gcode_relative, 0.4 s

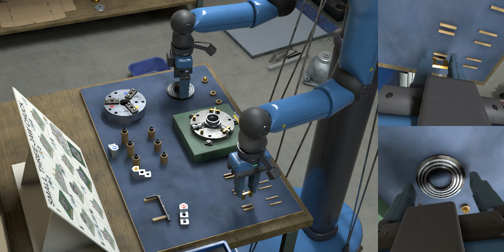R 362 -206 44, 0 0 -100, -18 -98 0, 94. L 367 283 66, 0 0 -100, -100 -5 0, 29. Base. Camera 933 1249 1250, -29 -69 -66, -93 35 4

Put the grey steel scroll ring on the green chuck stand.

T2 G91 G1 X14.6 Y-85.9 Z28.9 A0.1 B0.3 C28.4 S0.1
